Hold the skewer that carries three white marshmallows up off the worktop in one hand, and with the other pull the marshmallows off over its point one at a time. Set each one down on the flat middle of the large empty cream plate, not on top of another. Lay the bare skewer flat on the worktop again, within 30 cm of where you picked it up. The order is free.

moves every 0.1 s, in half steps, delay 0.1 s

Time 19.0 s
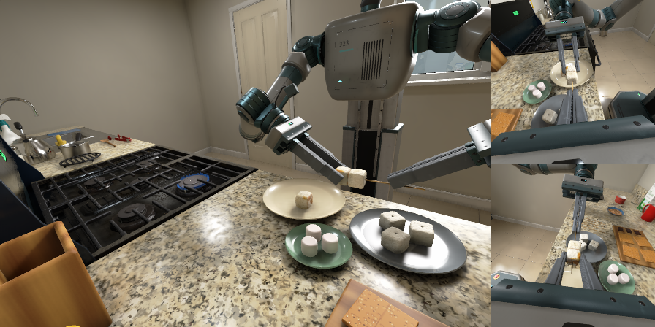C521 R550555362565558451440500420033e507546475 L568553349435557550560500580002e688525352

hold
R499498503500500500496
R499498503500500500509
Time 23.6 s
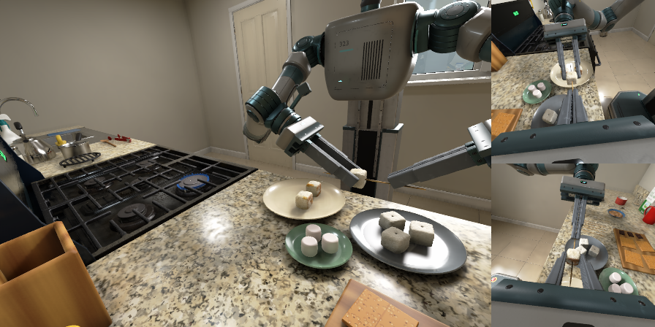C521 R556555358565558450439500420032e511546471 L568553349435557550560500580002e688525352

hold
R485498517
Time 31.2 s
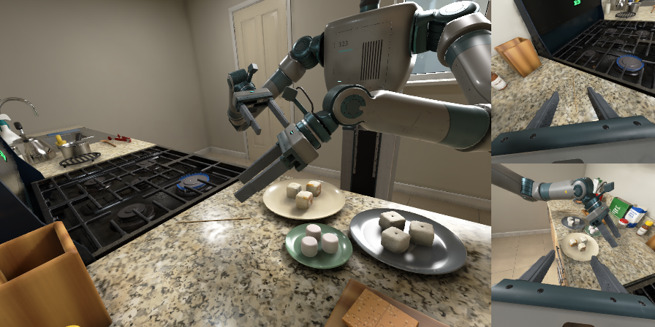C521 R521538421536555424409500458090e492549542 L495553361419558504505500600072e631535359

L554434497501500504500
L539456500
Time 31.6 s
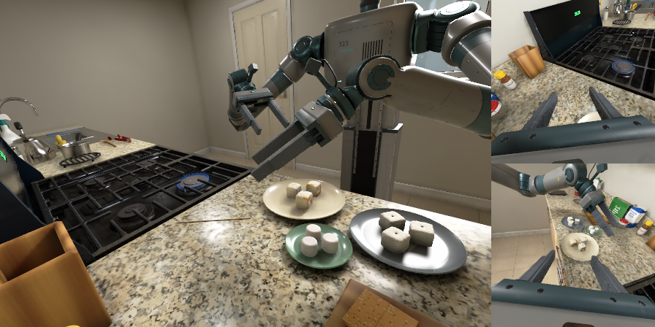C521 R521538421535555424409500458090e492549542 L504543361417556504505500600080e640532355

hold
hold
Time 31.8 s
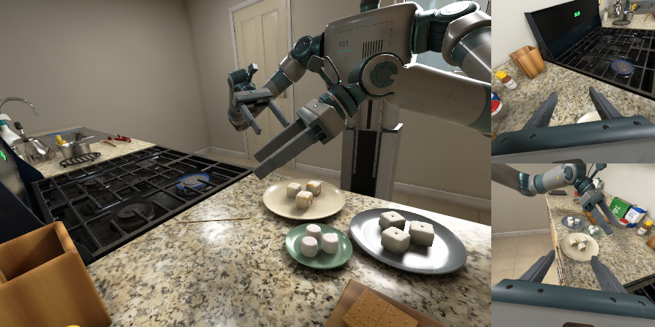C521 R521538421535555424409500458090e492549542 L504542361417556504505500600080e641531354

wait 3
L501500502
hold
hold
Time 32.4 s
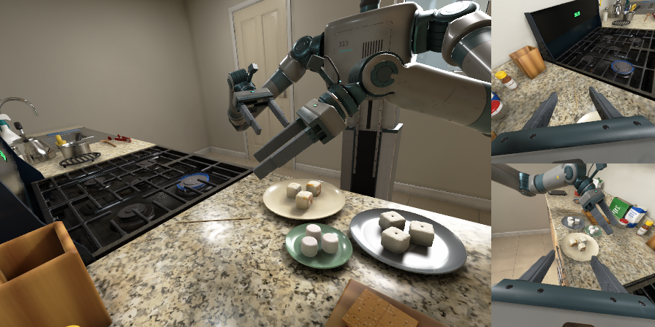C521 R521538421535555424409500458090e492549542 L504542361417556504505500600080e641531354

hold
hold
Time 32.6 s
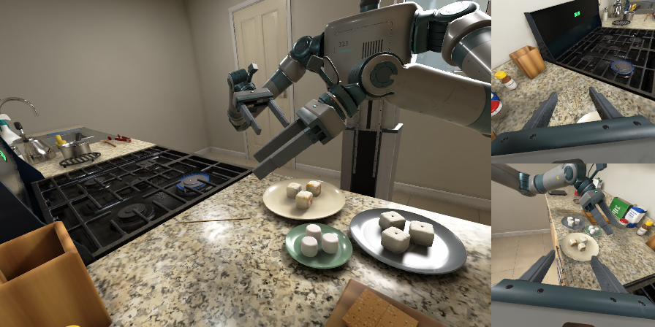C521 R521538421535555424409500458090e492549542 L504543361418556504505500600080e640531354

hold
hold
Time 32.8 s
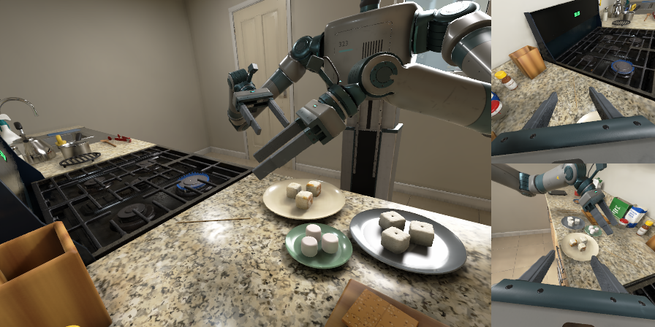C521 R521538421535555424409500458090e492549542 L504543361417556504505500600080e640531354

hold
hold
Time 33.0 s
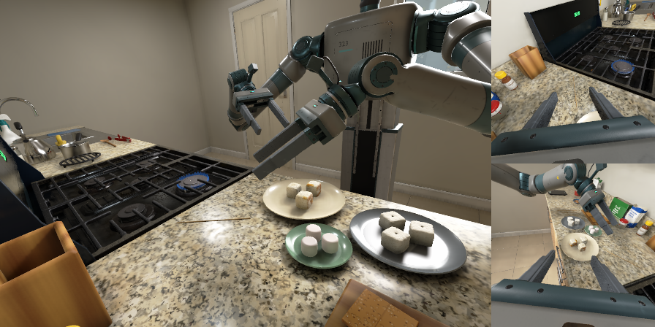C521 R521538421535555424409500458090e492549542 L504543361418556504505500600080e640531354

hold
hold
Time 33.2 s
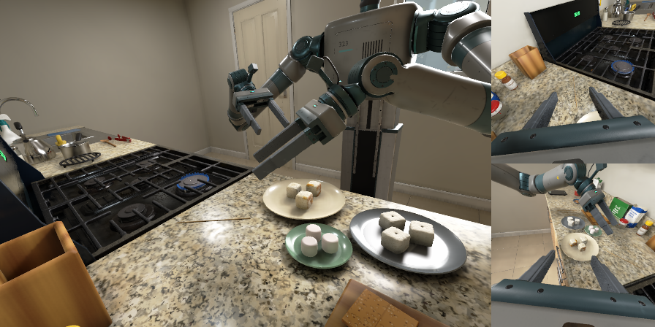C521 R521538421535555424409500458090e492549542 L504543361418556504505500600080e640531354

done
